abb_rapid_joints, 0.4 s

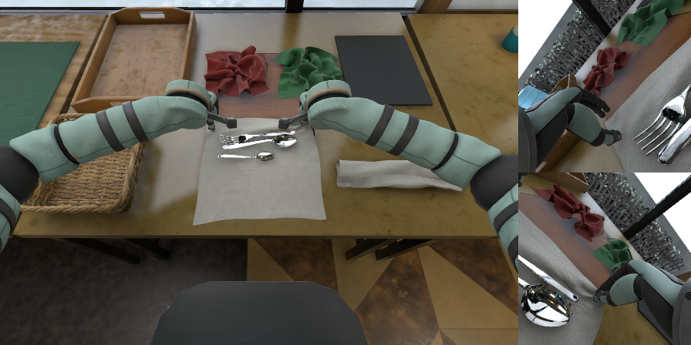R joints 58 39 -56 97 49 -87 93, 582 -111 31, 7 0 -100, 100 0 7, 0, tips 12 33 105, 15 40 104, 4 41 106. L joints 61 42 -61 96 50 -84 94, 585 118 27, 6 1 -100, -100 0 -6, 35, tips 12 -15 105, 18 -63 105, 3 -62 105. Torso joints 194. Base. Head 0 52. Camera 163 0 543, 46 0 -89, 0 -100 0
T_ROB_R: MoveAbsJ [58.5,39.3,-56.2,97.2,48.6,-87.2,92.6], vmax, fine, tool0;
T_ROB_R: g_MoveTo 0.0;
T_ROB_R: Set_thumb [12.1,33.1,105.4];
T_ROB_R: Set_index [14.7,39.6,104.3];
T_ROB_R: Set_middle [3.7,41.0,105.5];
T_ROB_L: MoveAbsJ [61.2,41.5,-60.6,96.3,49.6,-83.9,94.0], vmax, fine, tool0;
T_ROB_L: g_MoveTo 35.4;
T_ROB_L: Set_thumb [12.4,-14.8,104.7];
T_ROB_L: Set_index [18.2,-63.3,105.2];
T_ROB_L: Set_middle [3.4,-62.3,105.4];
Set_torso [193.6];
Set_base [0.0,0.0,0.0];
Set_head [0.0,51.5];

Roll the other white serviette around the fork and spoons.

T_ROB_R: Set_thumb [14.1,50.8,98.8];
T_ROB_R: Set_index [16.6,29.6,99.7];
T_ROB_R: Set_middle [3.9,36.0,102.6];
T_ROB_L: MoveAbsJ [61.2,41.3,-60.6,95.8,50.1,-83.7,93.6], vmax, fine, tool0;
T_ROB_L: g_MoveTo 34.5;
T_ROB_L: Set_thumb [12.3,-15.9,104.6];
T_ROB_L: Set_index [18.2,-62.3,105.2];
T_ROB_L: Set_middle [3.5,-62.6,105.4];
Set_base [0.1,0.0,0.0];
Set_head [-0.1,51.5];
